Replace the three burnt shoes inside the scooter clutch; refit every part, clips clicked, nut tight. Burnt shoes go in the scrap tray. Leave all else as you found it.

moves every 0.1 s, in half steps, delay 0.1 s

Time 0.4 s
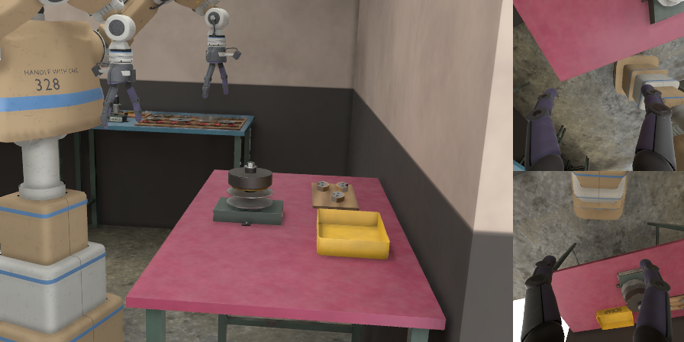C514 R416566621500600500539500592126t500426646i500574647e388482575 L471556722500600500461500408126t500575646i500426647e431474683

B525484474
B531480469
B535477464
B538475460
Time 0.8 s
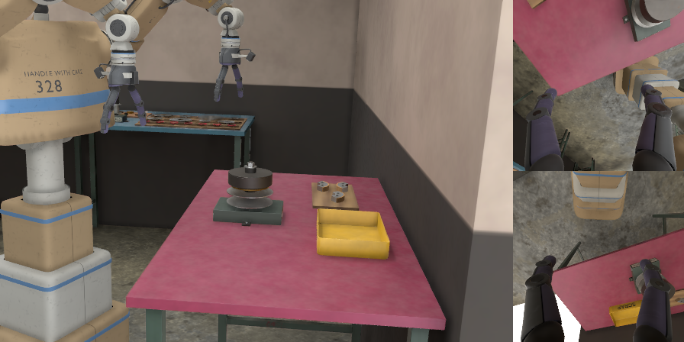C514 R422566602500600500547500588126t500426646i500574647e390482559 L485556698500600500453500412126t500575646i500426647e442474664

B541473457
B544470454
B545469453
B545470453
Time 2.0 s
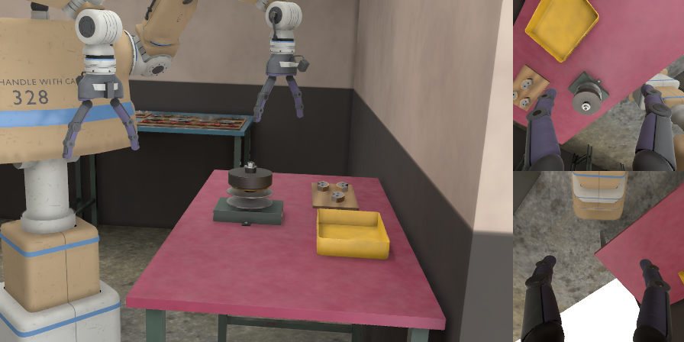C514 R427566528500600500575500566126t500426646i500574647e382481501 L519556597500600500425500433126t500575646i500426647e467474581

B508495491
hold
hold
hold
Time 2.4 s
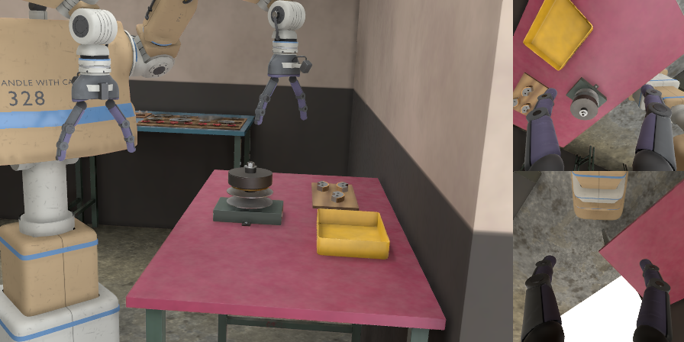C514 R427566527500600500575500566126t500426646i500574647e382481498 L519556594500600500425500434126t500575646i500426647e467474577

hold
hold
hold
hold
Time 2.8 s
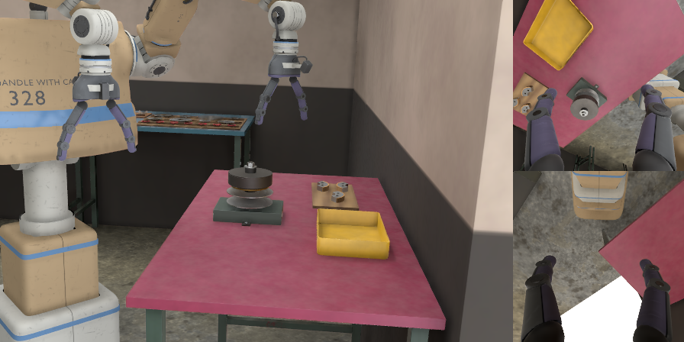C514 R427566527500600500575500566126t500426646i500574647e382481498 L519556594500600500425500434126t500575646i500426647e467474577

hold
hold
hold
hold
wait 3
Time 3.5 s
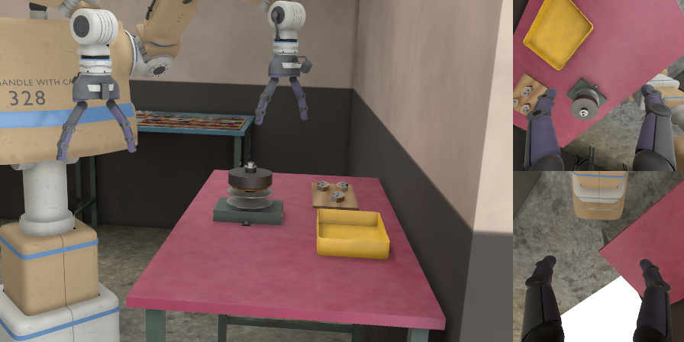C514 R427566527500600500575500566126t500426646i500574647e382481498 L519556594500600500425500434126t500575646i500426647e467474577

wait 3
L492496509500492500500t500489500i500511500
L488498521500480500500t500488500i500512500
L484506536500466500500t500489500i500511500
L479514548500458500500t500493499i500510499
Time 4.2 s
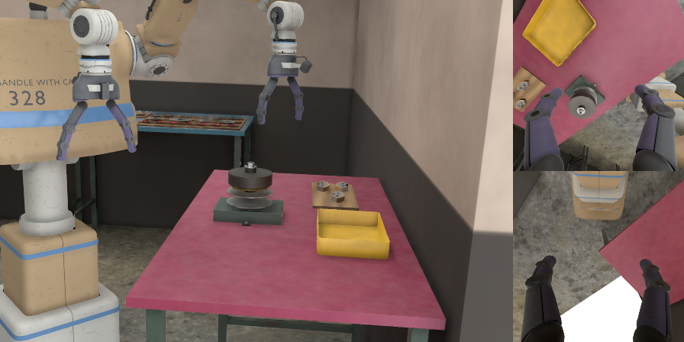C514 R427566527500600500575500566126t500426646i500574647e382481498 L517557599500600500437500422106t500561646i500439647e468474578

L477524553500450500500t500494500i500511500
L476528558501446498500t500495500i500511500
L476530558501446498500t500494500i500512499
L475532559502444501500t500493500i500512496
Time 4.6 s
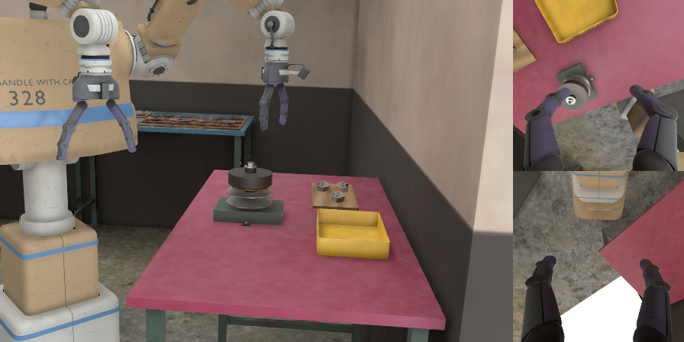C514 R427566527500600500575500566126t500426646i500574647e382481498 L514563610500600500466500406088t500555646i500451647e470475579

L475532559502444501500t500492500i500512490e529506518
L475534559500446500500t500492500i500513485e529506521
L475534559501446498500t500492497i500511489e532510524
L475536559503446500500t500492493i500510493e537514525
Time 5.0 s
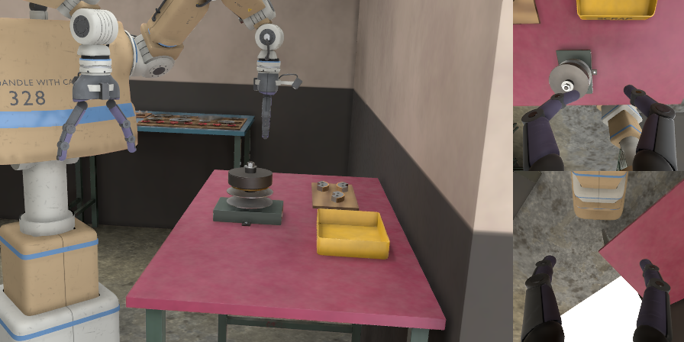C514 R427566527500600500575500566126t500426646i500574647e382482498 L508571623500600500510500401057t500543644i500470632e477476584

L473538558502444501500t500492490i500510498
L474538557500446500500t500488487i500506499
L476538558501446498500t500490491i500505500
L476540558501448498500t500492495
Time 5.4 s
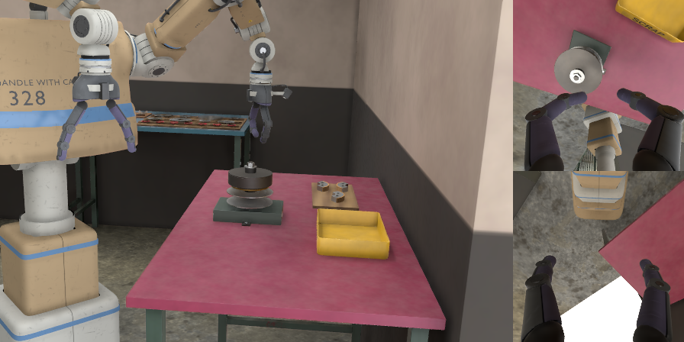C514 R427566527500600500575500566126t500426646i500574647e382481498 L504580636500600500548500412036t500530631i500478631e486479592

L479538550500454500500t500495498
L481534542500460500500t500495499
L486528530501472498500t500494500
L488520518501482498500
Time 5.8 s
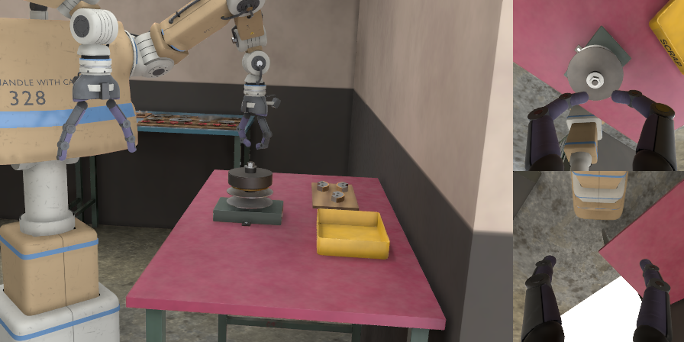C514 R427566527500600500575500566126t500426646i500574647e381481498 L501587643500600499568500426029t500524630i500479631e493484600

L494510508
hold
L497496500500500500500
hold
L497498500500502500500
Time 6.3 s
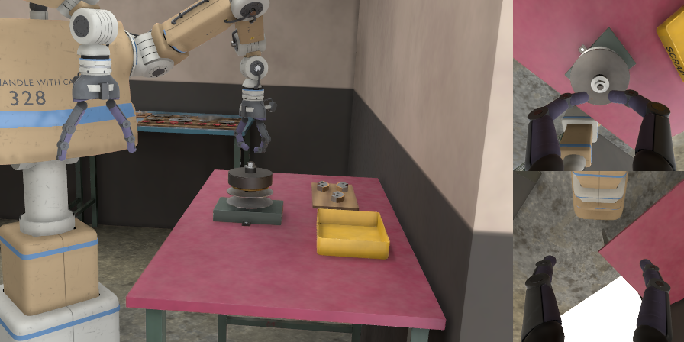C514 R427566527500600500575500566126t500426646i500574647e381482498 L501589644500600500570500429026t500522630i500479631e494485601

L497506497500518500500
L497512497500536500500
L497520495500556500500
L495526493500570500500e513522497
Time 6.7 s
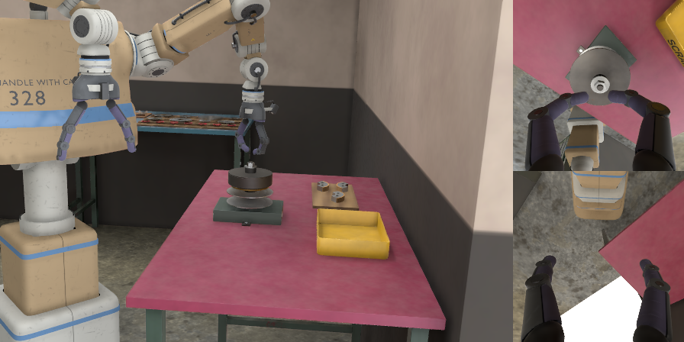C514 R427566527500600500575500566126t500426646i500574647e381481498 L501592643500600500552500414026t500522630i500479631e496488601

L496530492501576498500e513524497
L496528492501574498500
L495522493500560500500
L495516496500544500500
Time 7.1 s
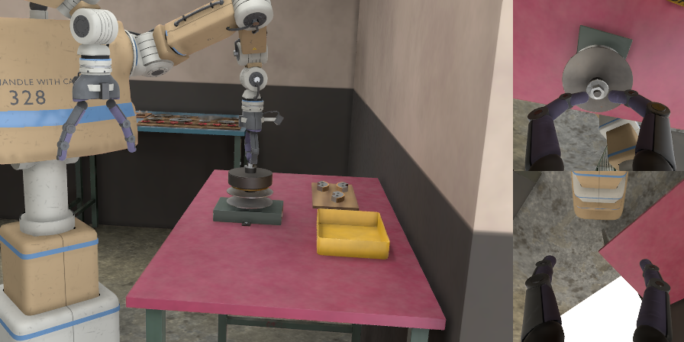C514 R427566527500600500575500566126t500426646i500574647e382481498 L500597642500600501508501400026t500522630i500479631e498493600

L497506497498524499500
hold
hold
L497498500500500500500
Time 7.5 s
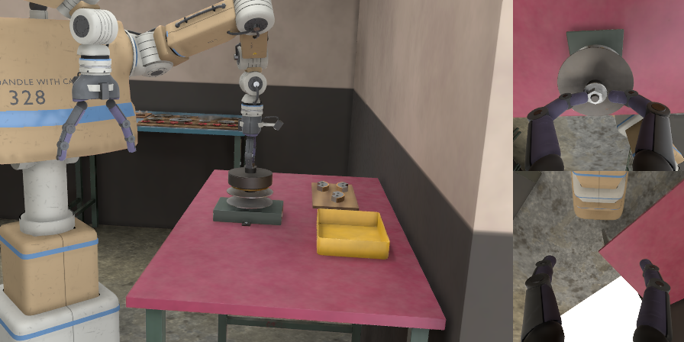C514 R427566527500600500575500566126t500426646i500574647e382481498 L500599642500600500493500400026t500522630i500479630e499494600

hold
Li500500501
L499500504
L499502507
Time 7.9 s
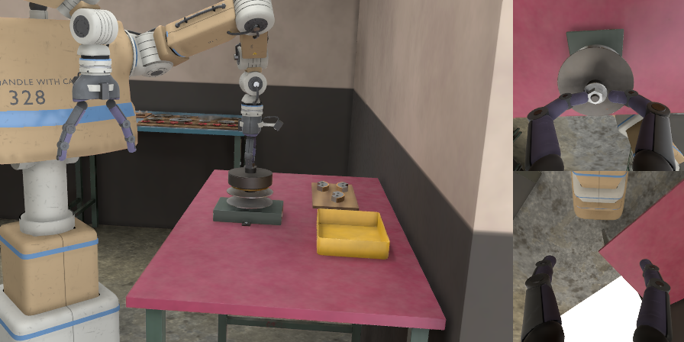C514 R427566527500600500575500566126t500426646i500574647e382481498 L500599642500600500492500400026t500521630i500479630e499494600

L501502508i500499502
L497498500500500500500
Li500496503
Li500496503
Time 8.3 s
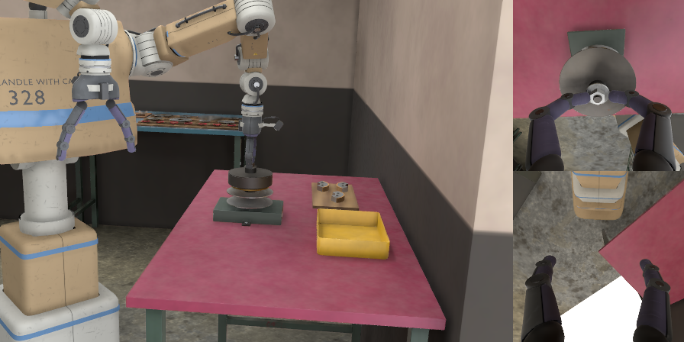C514 R427566527500600500575500566126t500426646i500574647e382481498 L500599642500600501492501400025t500522630i500481629e499494601

L497498500i500496503
hold
Li500495504
hold
L499498504
L501496508t500497500i500499503
Lt500494500i500504501
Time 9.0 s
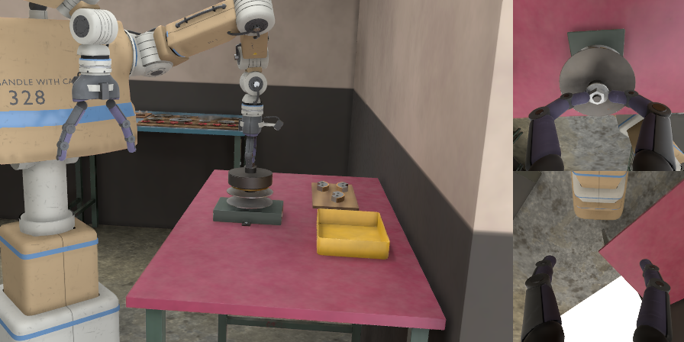C514 R427566527500600500575500566126t500426646i500574647e382481498 L501599643500600500492500400025t500522631i500481631e499494601

Lt500499499i500505500
L499498504i500505500
Lt500497498i500502499
Lt500486493i500514492
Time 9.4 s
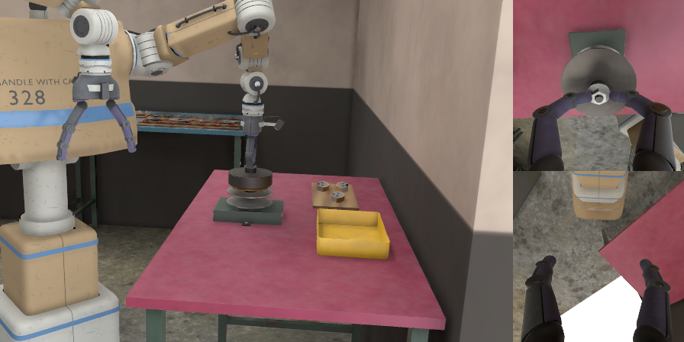C514 R427566527500600500575500566126t500426646i500574647e382481498 L501599643500600500492500400022t500523631i500485630e499494601

Lt500477486i500525482
Lt500474482i500530475
Li500530476
Lt500474482i500531475
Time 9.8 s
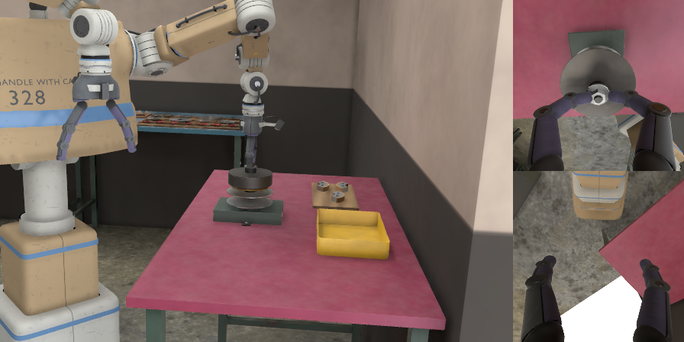C514 R427566527500600500575500566126t500426646i500574647e382481498 L501599643500600500492500400020t500521631i500485630e499494602

hold
hold
L497496500500500500500i500532475
hold
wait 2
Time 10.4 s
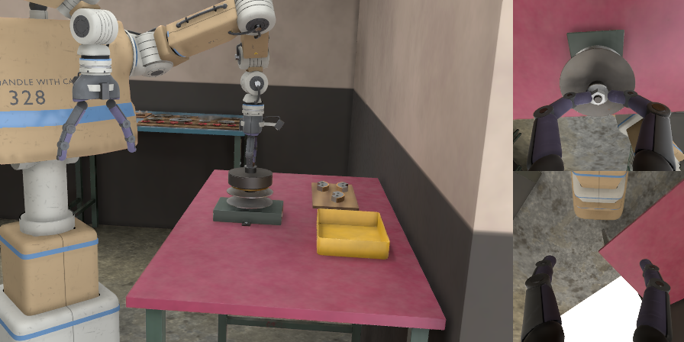C514 R427566527500600500575500566126t500426646i500574647e382481498 L501599643499600499491499400020t500521632i500484630e499494602

hold
L497498503
L498498506503498500500
hold
hold
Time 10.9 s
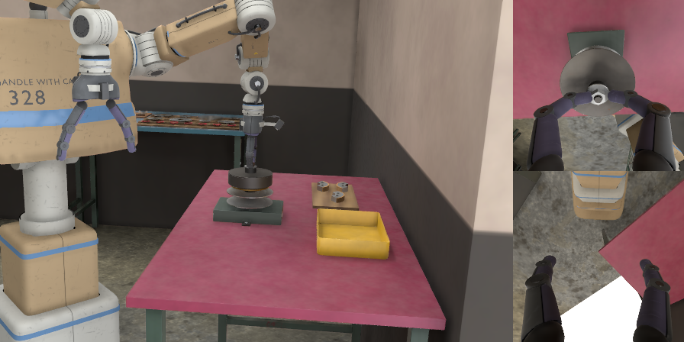C514 R427566527500600500575500566126t500426646i500574647e382481498 L501599643499600499492499400020t500521632i500485630e499494602

Lt500474481
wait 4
L497496500500500500500
hold
hold
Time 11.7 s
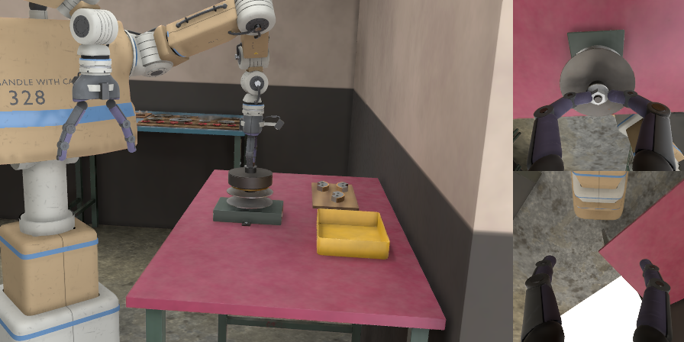C514 R427566527500600500575500566126t500426646i500574647e382481498 L501599643499600499492499400020t500521632i500484630e499494602

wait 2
Lt500482488i500523485
Lt500495498i500507498
Lt500502500i500499500
L497498500t500504500i500496500
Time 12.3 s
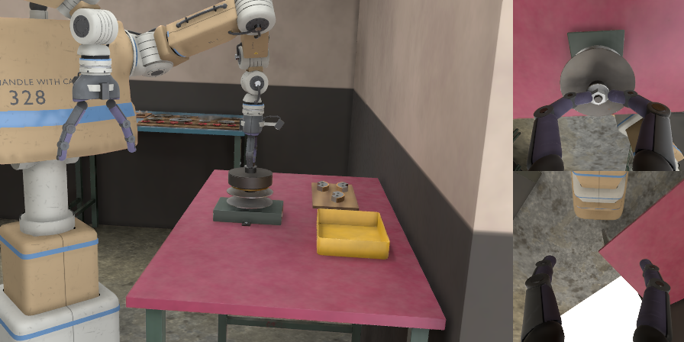C514 R427566527500600500575500566126t500426646i500574647e382481498 L501599643499600499492499400022t500522632i500484631e499494602

Lt500505499i500494500
Lt500501499i500494500
Lt500498499i500495500
Lt500497499i500496500
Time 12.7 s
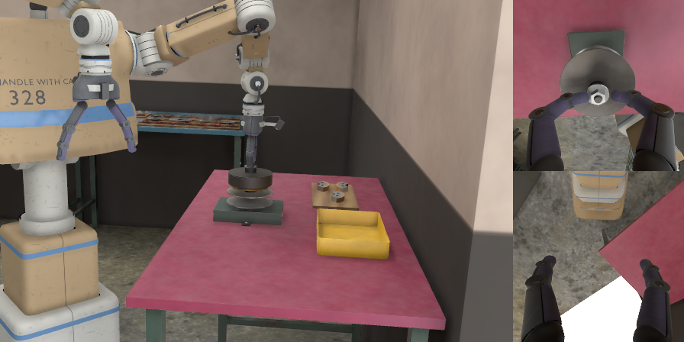C514 R427566527500600500575500566126t500426646i500574647e382481498 L501599643499600499492499400029t500524631i500478630e499494602

L496496502
L497490500
L497488500t500499500i500501501
L497490503501498498500i500502500
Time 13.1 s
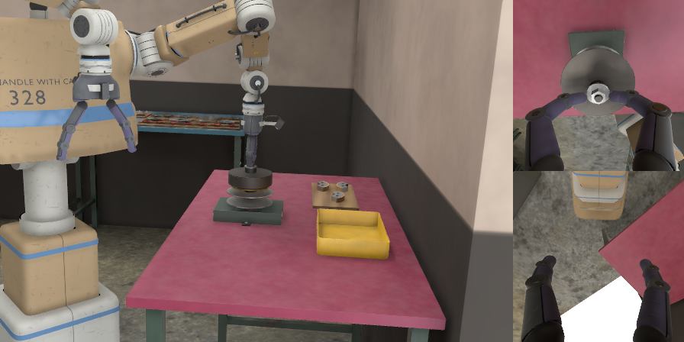C514 R427566527500600500575500566126t500426646i500574647e382481498 L501598643499600499492499400029t500522630i500477631e499493601

L497494503501496498500
hold
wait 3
L494494501
hold
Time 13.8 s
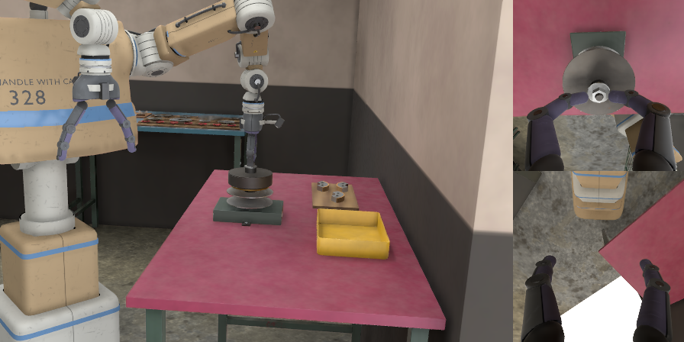C514 R427566527500600500575500566126t500426646i500574647e382481498 L501598643500600500494500400027t500522630i500478630e499493601

L494494501
hold
hold
hold
L497500500
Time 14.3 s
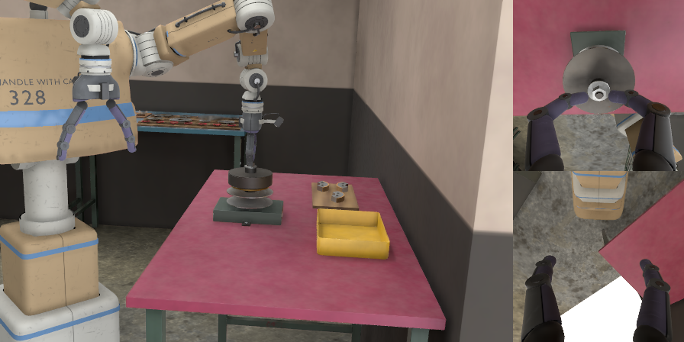C514 R427566527500600500575500566126t500426646i500574647e382481498 L501597643500600500494500400027t500522630i500478630e499492601

L497502500
L497504500
L497506500
L496506502
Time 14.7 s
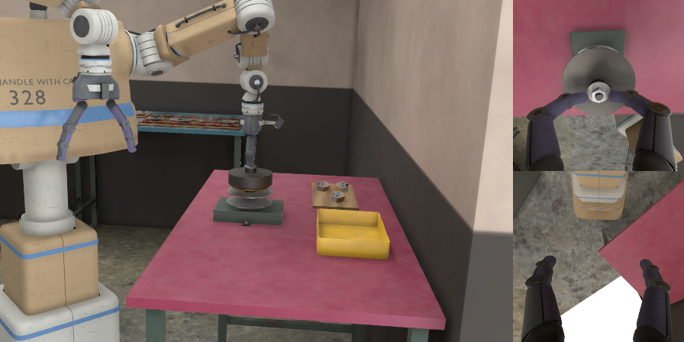C514 R427566527500600500575500566126t500426646i500574647e382481498 L501599643500600500494500400027t500522630i500478630e499494602

L496506502
L497496500
Li500501500
Lt500498498i500505498
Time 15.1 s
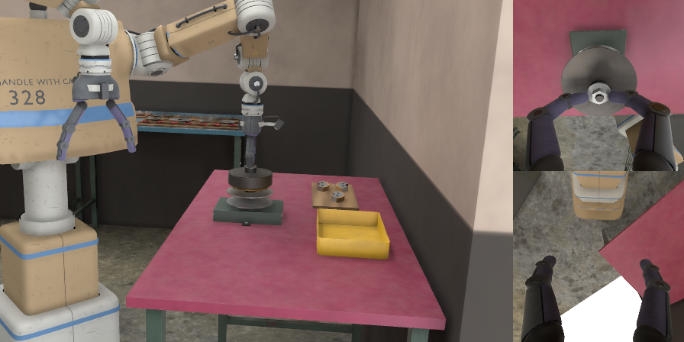C514 R427566527500600500575500566126t500426646i500574647e382481498 L501599643500600500494500400027t500522630i500479630e499494602

Lt500495497i500509496
Lt500494497i500510496
hold
Lt500496500i500504500
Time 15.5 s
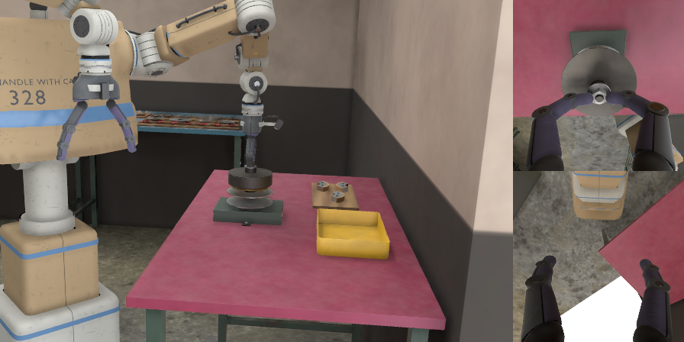C514 R427566527500600500575500566126t500426646i500574647e382481498 L501599643500600500494500400015t500517629i500486628e499494602

L497496500t500500501i500498502
L497494500t500501501i500497502
L496494502t500495498i500507497
Lt500487493i500519489
Lt500480487i500528479
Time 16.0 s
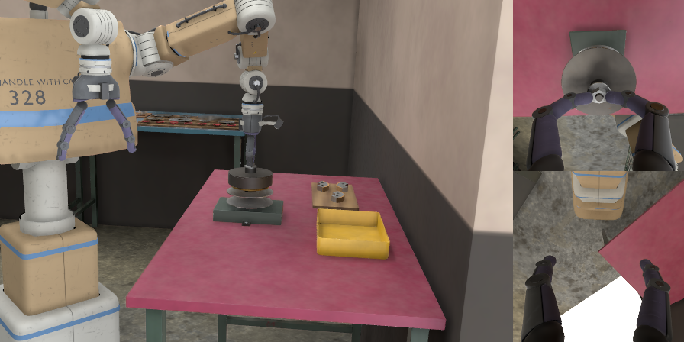C514 R427566527500600500575500566126t500426646i500574647e382481498 L500598643500600500494500400014t500517629i500486628e499494602

Lt500480486i500528479
Lt500478485i500530477
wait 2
Lt500478484
L499498502500498500500
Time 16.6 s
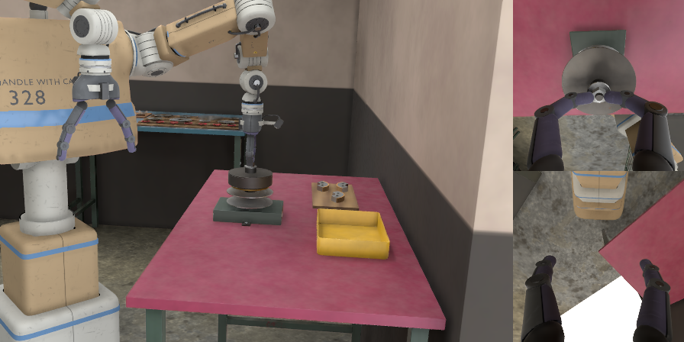C514 R427566527500600500575500566126t500426646i500574647e382481498 L500598643500600500494500400014t500516630i500486629e499493602

L499498502500468500500
L496498502500426500500
L496498502500398500500
L496498502500388500500
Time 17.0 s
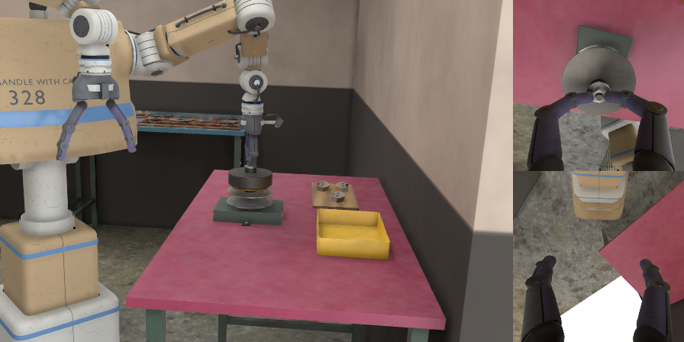C514 R427566527500600500575500566126t500426646i500574647e382481498 L500598643500600500537500407013t500516630i500486629e499493602

L497498500500390500500e497492503
L497498500500388500500
L497498500500390500500
L497498500500392500500
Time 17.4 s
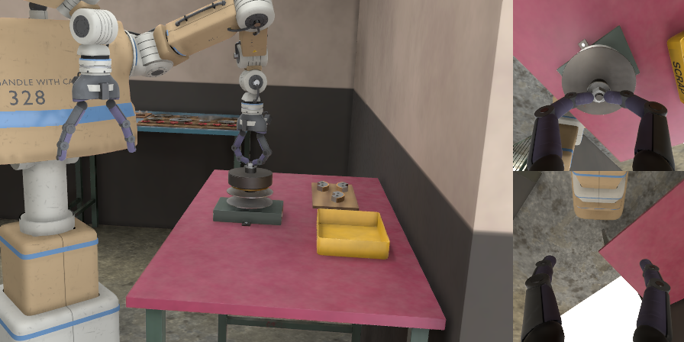C514 R427566527500600500575500566126t500426646i500574647e382481498 L500598643500600500592500461013t500516630i500486629e499491603

L497498500500390500500
L497498500500388500500e497492503
L497498500500392500500
L497498500500390500500
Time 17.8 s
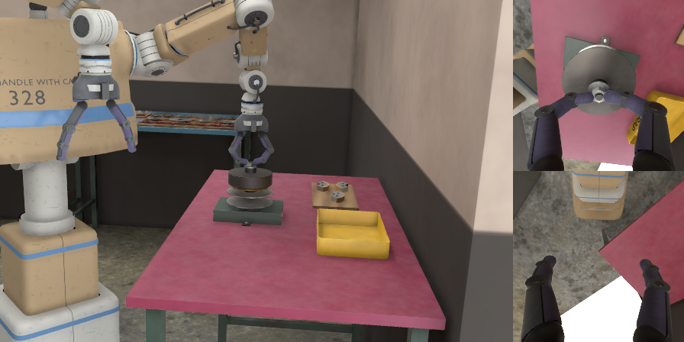C514 R427566527500600500575500566126t500426646i500574647e382481498 L500598643500600500593500537013t500516630i500486630e498490604

L497498500500388500500
L498498499500390500500e497492503
L498498499500388500500
L498498499500392500500
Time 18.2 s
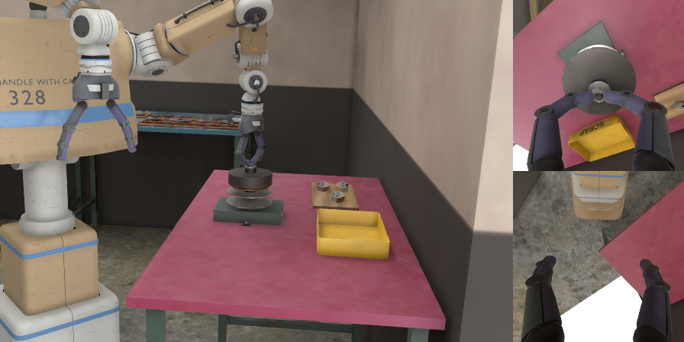C514 R427566527500600500575500566126t500426646i500574647e382481498 L500598643500600500538500592013t500516630i500486630e498488604

L498498499500390500500
L500498500500390500500
L500498500498388499500e498492512
L499498502498390499500
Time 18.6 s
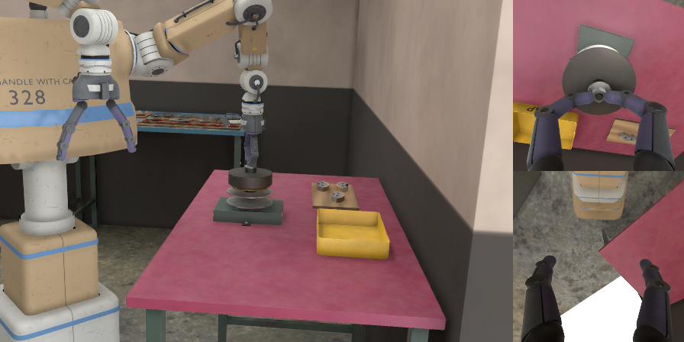C514 R427566527500600500575500566126t500426646i500574647e382481498 L501598643500600500461500592013t500516630i500486630e497487605

L499498502500390500500
L499498502500390500500
L499498502500390500500
L499498502500392500500e498494512
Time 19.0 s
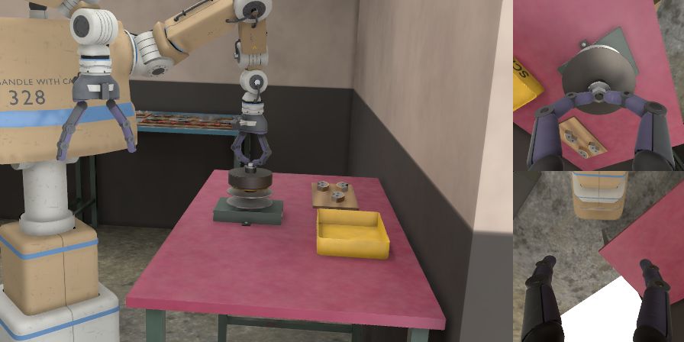C514 R427566527500600500575500566126t500426646i500574647e382481498 L501598643500600500407500538013t500516630i500486630e497486607

L499498502500420500500
L499498502498464499500
hold
hold
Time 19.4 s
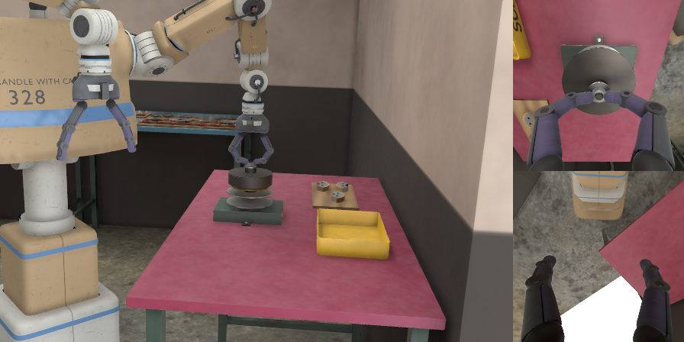C514 R427566527500600500575500566126t500426646i500574647e382481498 L501598643500600500400500501013t500516630i500486630e496485608

L497496500500500500500
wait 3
Lt500483488i500525482
Lt500494496i500510495
Lt500501500i500499500
L497498500t500503500i500497500
Lt500505500i500495500
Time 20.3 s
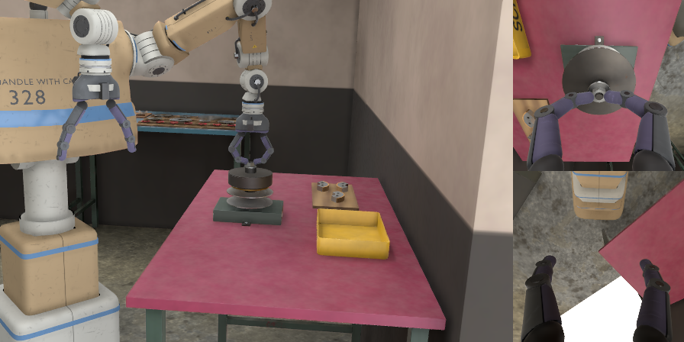C514 R427566527500600500575500566126t500426646i500574647e382481498 L501598643500600500400500502016t500517630i500485630e496485608

Lt500508500i500492500
Lt500505500i500494501
Lt500502500
hold
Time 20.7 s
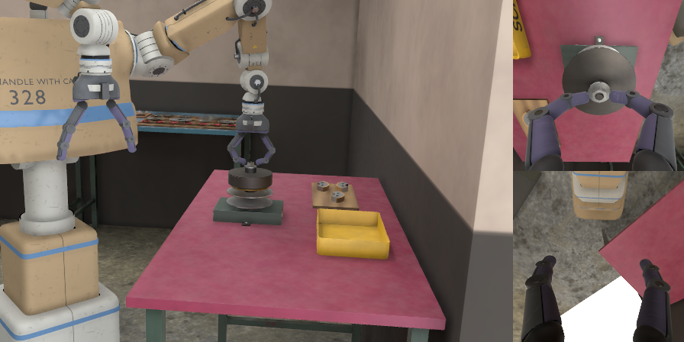C514 R427566527500600500575500566126t500426646i500574647e382481498 L501598643500600500400500502030t500524630i500478631e496485608

Lt500499500
L497496500500508500500
L497498500501548498500
L497498500501590498500
L497498500500612500500
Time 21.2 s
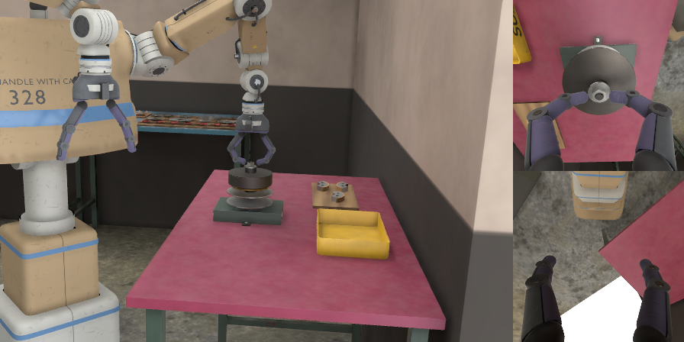C514 R427566527500600500575500566126t500426646i500574647e382481498 L501598643500600500403500524029t500523630i500478631e497486607

L497496500500616500500
L496496499500616500500e501504496
L494496501500616500500
L494498501500616500500
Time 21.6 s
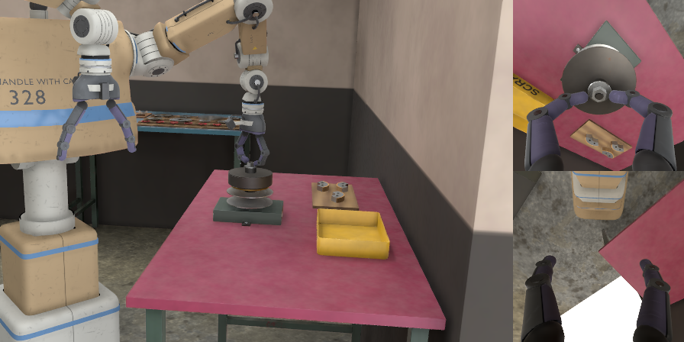C514 R427566527500600500575500566126t500426646i500574647e382481498 L501598643500600500452500588029t500523630i500478631e497487606

L494498501500618500500
L497498500500616500500
L497496500500614500500
L496496502500616500500e501504498
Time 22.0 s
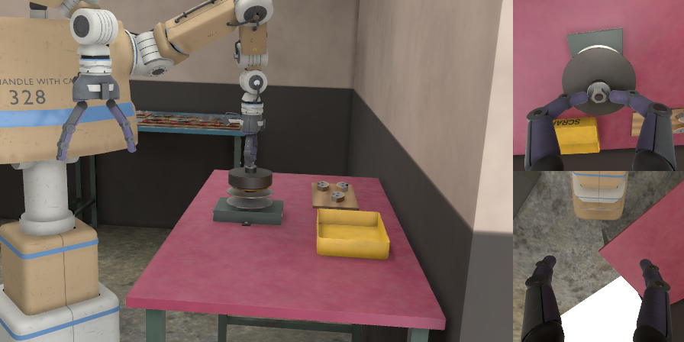C514 R427566527500600500575500566126t500426646i500574647e382481498 L500598643500600500533500594029t500523630i500478631e498489604

L494496501500618500500
L494498501498616499500
L496498502500616500500
L497496503500618500500
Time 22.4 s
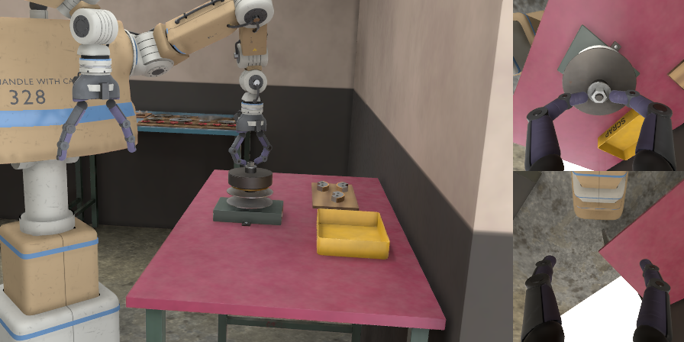C514 R427566527500600500575500566126t500426646i500574647e382481498 L500598643500600500592500539029t500523630i500478631e498490604

L499496502500618500500e501506496
L497496500498618499500
L496496502498618499500t500495500i500505500
L497496503501614498500
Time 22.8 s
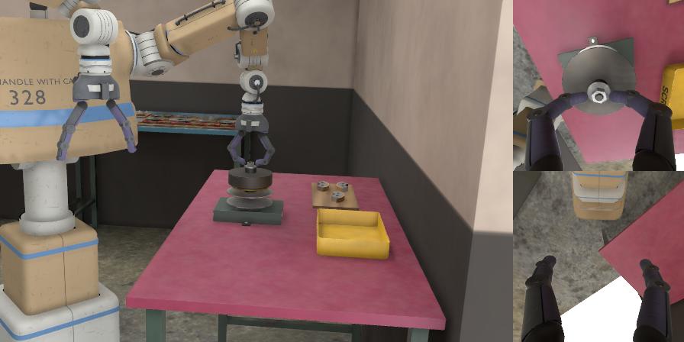C514 R427566527500600500575500566126t500426646i500574647e382481498 L500598643500600500590500456029t500523630i500478631e499491603

L499498502501608498500i500505500
L497498500500570500500t500502500i500505500
L497498500500526500500t500503500i500505500
Li500505500
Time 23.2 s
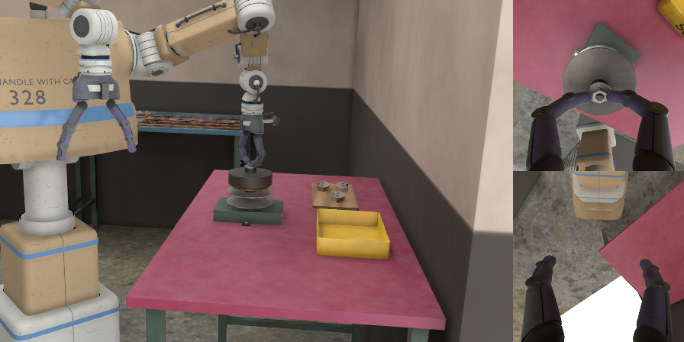C514 R427566527500600500575500566126t500426646i500574647e382481498 L500598643500600500548500412020t500521630i500485631e499493602

L497496500i500505500
Lt500497500i500502499
L497496500498470499500t500494498i500505496e499492507
L496496499498428499500t500492497i500509494
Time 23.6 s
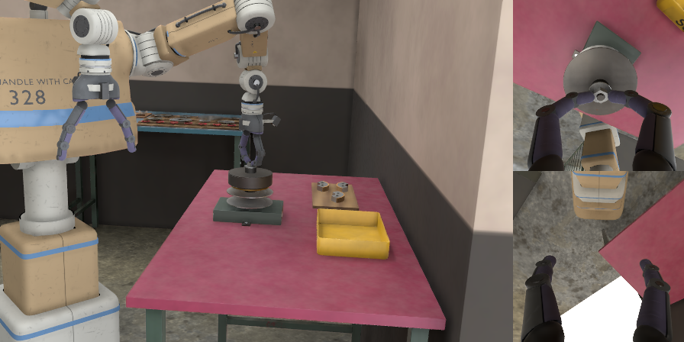C514 R427566527500600500575500566126t500426646i500574647e382481498 L500598643500600500554500416016t500519630i500487631e499492602

L496496499500402500500t500493496i500511493
L496496499500394500500t500492497i500512494
L497496497500392500500
L498496499500394500500i500513494e496492505
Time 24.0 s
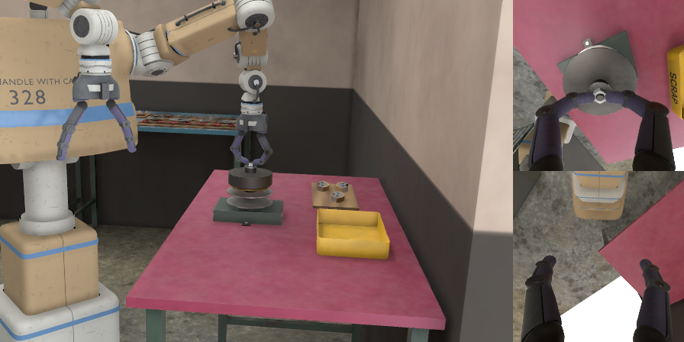C514 R427566527500600500575500566126t500426646i500574647e382481498 L500598643500600500599500484014t500517630i500487631e499491603

L498498499500394500500i500513493
L498498499500396500500
L498496499500394500500
L500496500500394500500
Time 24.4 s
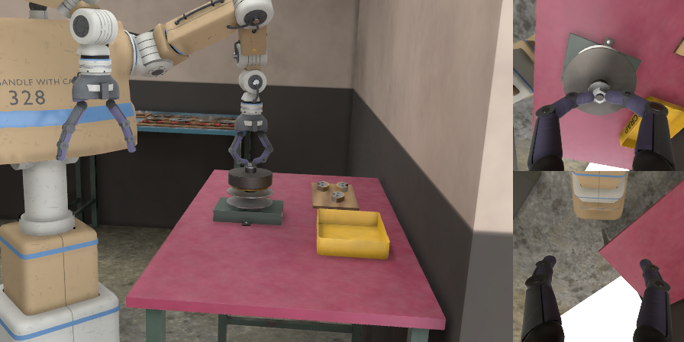C514 R427566527500600500575500566126t500426646i500574647e382481498 L500598643500600500588500548014t500517630i500487631e498490604

L500498500500396500500e498492506
L499498502500394500500
L499496502500392500500
L500498503500394500500
